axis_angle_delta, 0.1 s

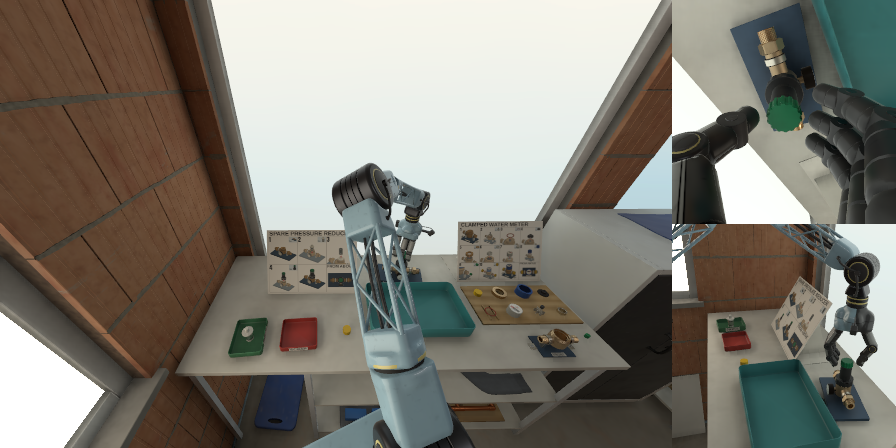R 675 -431 166, 1 1 -100, -61 79 0, 52, tips 0 -39 176, 30 37 178, 0 37 178, -30 37 178. Camera 24 171 858, 78 -30 -55, -36 -93 0

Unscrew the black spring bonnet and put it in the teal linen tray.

position: 0.0 0.0 -1.2; rotation: -0.57 -0.82 -0.09 0.3; gripper: 5.2; thumb: 0.0 0.0 0.0; index: 0.0 -0.1 0.0; middle: 0.0 -0.1 0.0; ring: 0.0 -0.1 0.0
